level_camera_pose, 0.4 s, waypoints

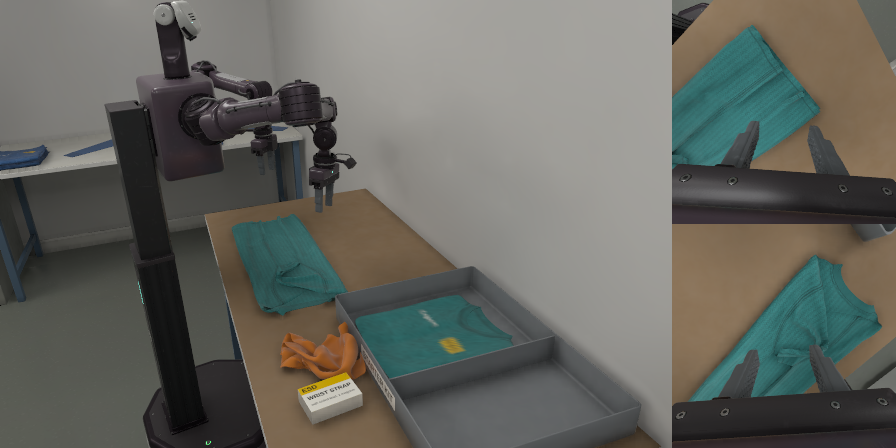R -66 603 1514, -8 100 -4, -43 -7 -90, 56. L -288 612 1928, 0 100 0, 43 0 90, 54. Base. Camera 1645, -2 40 92, 100 5 0
R483651628492600496457493410056 L428653732500600500543500590054 B500500500

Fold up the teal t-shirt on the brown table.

R484651629492600496457493410056 B483483627
